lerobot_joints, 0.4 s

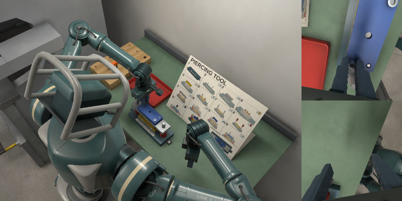R joints 109 71 -108 139 -86 86 -47, 301 -250 153, 1 0 -100, -92 -40 0, 66. L joints 111 28 -115 113 -79 69 163, 391 86 132, 1 0 -100, -99 11 -1, 12. Torso joints 424. Base. Camera -148 -455 1160, 44 41 -80, 66 -75 -2
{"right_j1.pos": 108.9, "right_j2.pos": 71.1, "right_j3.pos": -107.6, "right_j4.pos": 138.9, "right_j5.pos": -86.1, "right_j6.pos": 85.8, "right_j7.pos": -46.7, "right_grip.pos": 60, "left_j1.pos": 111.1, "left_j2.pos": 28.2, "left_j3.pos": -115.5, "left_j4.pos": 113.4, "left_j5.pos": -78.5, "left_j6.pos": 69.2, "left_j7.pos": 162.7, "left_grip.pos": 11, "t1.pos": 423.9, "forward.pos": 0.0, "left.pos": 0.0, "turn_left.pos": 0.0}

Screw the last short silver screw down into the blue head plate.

{"right_j1.pos": 109.0, "right_j2.pos": 71.2, "right_j3.pos": -107.6, "right_j4.pos": 138.9, "right_j5.pos": -86.1, "right_j6.pos": 85.9, "right_j7.pos": -46.7, "right_grip.pos": 60, "left_j1.pos": 108.8, "left_j2.pos": 29.2, "left_j3.pos": -112.8, "left_j4.pos": 113.6, "left_j5.pos": -80.4, "left_j6.pos": 71.4, "left_j7.pos": 117.1, "left_grip.pos": 0, "t1.pos": 423.6, "forward.pos": 0.2, "left.pos": 0.0, "turn_left.pos": 0.0}
